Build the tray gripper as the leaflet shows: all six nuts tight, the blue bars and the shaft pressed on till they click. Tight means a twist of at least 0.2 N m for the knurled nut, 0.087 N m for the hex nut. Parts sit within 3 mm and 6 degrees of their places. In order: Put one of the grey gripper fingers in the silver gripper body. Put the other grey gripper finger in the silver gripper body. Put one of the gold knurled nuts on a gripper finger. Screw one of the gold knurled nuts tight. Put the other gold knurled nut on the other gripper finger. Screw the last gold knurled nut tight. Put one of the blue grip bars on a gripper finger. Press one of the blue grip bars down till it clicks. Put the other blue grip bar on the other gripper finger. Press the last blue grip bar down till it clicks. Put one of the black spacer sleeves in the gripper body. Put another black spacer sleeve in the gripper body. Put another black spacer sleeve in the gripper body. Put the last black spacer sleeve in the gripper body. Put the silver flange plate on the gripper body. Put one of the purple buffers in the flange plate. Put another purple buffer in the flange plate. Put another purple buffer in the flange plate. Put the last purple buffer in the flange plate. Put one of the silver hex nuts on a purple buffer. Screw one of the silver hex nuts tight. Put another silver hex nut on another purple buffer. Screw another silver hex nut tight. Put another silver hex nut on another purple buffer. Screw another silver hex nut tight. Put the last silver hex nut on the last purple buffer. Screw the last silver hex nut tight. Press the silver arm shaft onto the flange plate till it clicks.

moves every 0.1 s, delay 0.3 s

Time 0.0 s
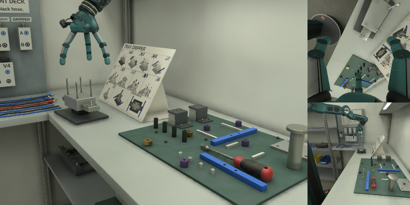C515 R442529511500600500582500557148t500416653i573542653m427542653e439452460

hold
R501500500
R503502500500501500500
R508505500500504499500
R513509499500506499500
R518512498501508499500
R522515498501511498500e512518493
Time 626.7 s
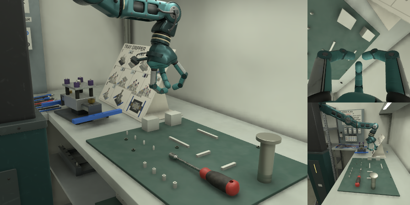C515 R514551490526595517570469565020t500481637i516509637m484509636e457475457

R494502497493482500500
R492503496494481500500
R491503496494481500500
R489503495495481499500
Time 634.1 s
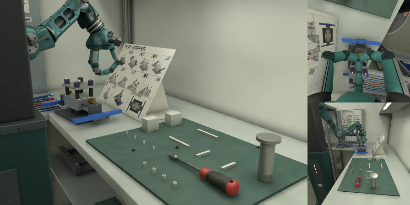C515 R454543512500600500406500467005t500489635i509505636m491505636e410510452

R483501525501481500500i497497498m503497498
R483501525501481500500i497497498m503497498
R485501523501482500500i497497498m503497498
R487501520500485501500i497497498m502497498
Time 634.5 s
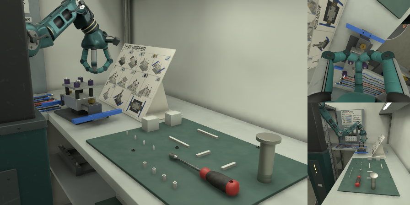C515 R447543523500600500419500441005t500489636i509505636m491505636e409509456

R492501514500490501500i497497497m502497497
R496500507501495500500i497497497m502497497
R499500501i497497497m502497498
Ri497497497m502497498
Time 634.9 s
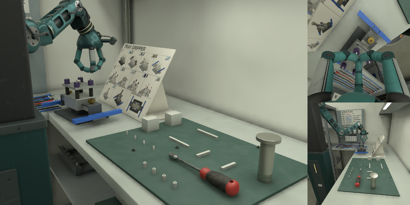C515 R441544533500600500436500423005t500489636i509505636m491505636e409506460

Ri497497497m502497498
Ri498497498m502497498
R500501500i498497498m502497498
R499507499i498497498m502497498
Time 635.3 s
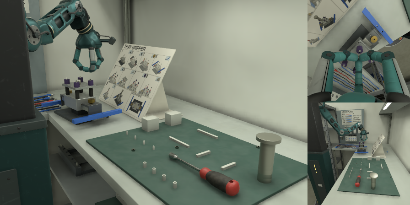C515 R440544535500600500440500420005t500489636i509505636m491505636e409506461

R499513498i498497497m502497498
R499515498i498497497m502497498
R500512499i498497498m502497498
R500509500500500500500i498497498m502497498
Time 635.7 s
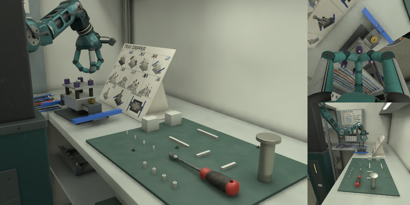C515 R440546534500600500440500420005t500489636i509505636m491505636e408506460

R500508500i498497498m502497498
Ri498497498m502497498
Rt500503499i497497498m502497498
Ri497497498m502497498
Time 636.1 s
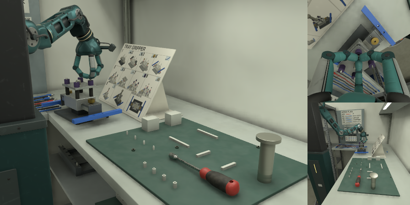C515 R440550534500600500440500420005t500489636i509505636m491505636e408507459

Ri497497498m502497498
R500502500499504500500t500503498i496496497m503496497
R499502500499523500500t500504498i495495496m505495496
R499502500499543500500i495495496m505495496
R499502500500555500500i495495496m505495496
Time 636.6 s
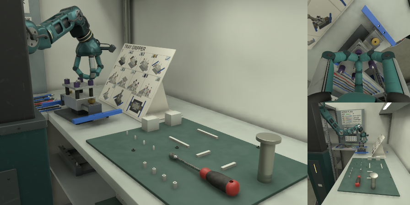C515 R440551534500600500439500420005t500489636i509505636m491505636e408507459

R499502500500558500500i495495496m505495496
R500502500499558500500i495495496m505495496
R500502500499558500500i495495496m505495496
R500502500499557500500i495495496m505495496
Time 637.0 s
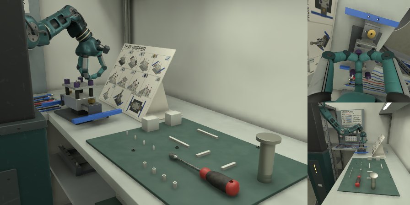C515 R440551534500600500405500469005t500489635i509505636m491505636e406504464

R500502500499556500500i495495496m505495496
R500502500499552500500i495495496m505495496
R500502500499546500500i495495495m505495496
R500501500499537500500i495495496m505495496
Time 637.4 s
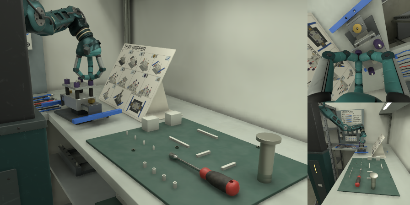C515 R440551534500600501412499547005t500489635i509505636m491505636e408494477

R500501499499522500500i495495496m505495496
Ri495495496m505495496
R500501499500501501500i495495496m505495496
Ri495495496m505495496
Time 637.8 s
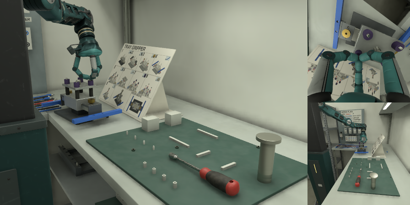C515 R440551534500600500454500589005t500489636i509505636m491505636e413478488

Ri495495496m505495496
Rt500503498i497497497m503496497
Rt500501499i499499499m501499499
R500501500500495500500t500499500i501500500m499500500
R500501500500479500500t500498500i502501500m498501500
R500500500500464500500t500497500i502501500
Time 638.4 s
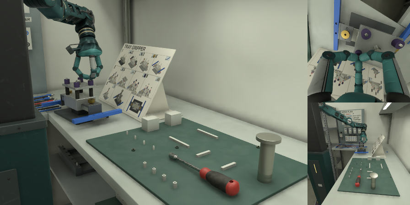C515 R440551534500600500456500590005t500489636i509505636m491505636e414475489

R499500499500454500500i502501500m498501500
R499500499500447500500i502501500m498501500
R500500499500443500500t500499501
R500500499501442499500t500499501m499501501
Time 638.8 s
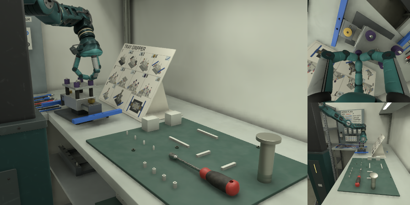C515 R440551534499600500434500576008t500487635i511506636m489506636e411483484

R500500499501442499500
R500500499500442500500i501500501
R501500499500442500500
R501500499501441500500
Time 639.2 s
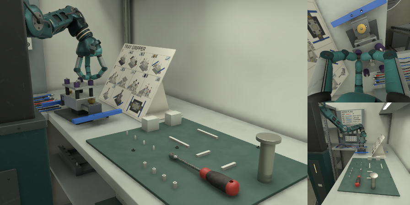C515 R440551534499600500400499507012t500486636i512507636m488507636e407498472

R501500500501454500500
R501500500501476500500
hold
hold
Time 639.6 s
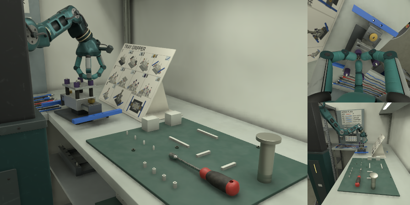C515 R440551534500600499428499431013t500485636i513507637m487507637e407506461

R499500500
hold
hold
R499500499
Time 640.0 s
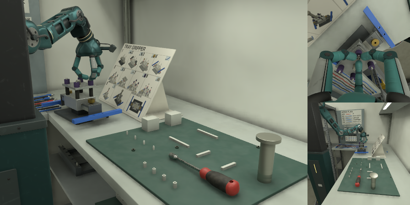C515 R440551534500600500444500417013t500485636i513507637m487507637e408507459

hold
hold
hold
Rt500505500i496497500m505497500
hold
